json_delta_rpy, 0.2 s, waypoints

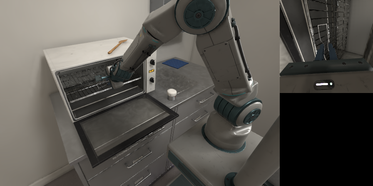R 590 259 1082, 81 0 -59, 59 0 81, 14. Camera -58 503 1444, 69 -48 -55, -58 -81 -2

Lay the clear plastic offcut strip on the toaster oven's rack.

{"arm": {"position": {"x": 19.5, "y": -0.2, "z": -4.8}, "rotation": {"roll": 0.0, "pitch": 0.6, "yaw": 0.0}}}
